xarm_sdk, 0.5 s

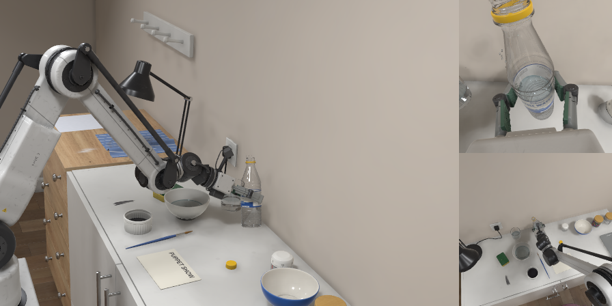R 825 122 125, 88 -12 -46, 3 -95 30, 56. Camera -17 -1390 925, 41 84 -36, 91 -42 6
arm.set_servo_cartesian([825.2, 122.4, 125.1, 146.5, -56.9, 30.6])
arm.set_gripper_position(380)

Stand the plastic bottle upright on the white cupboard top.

arm.set_servo_cartesian([807.7, 36.8, 98.8, 178.9, -64.5, 3.7])
arm.set_gripper_position(347)
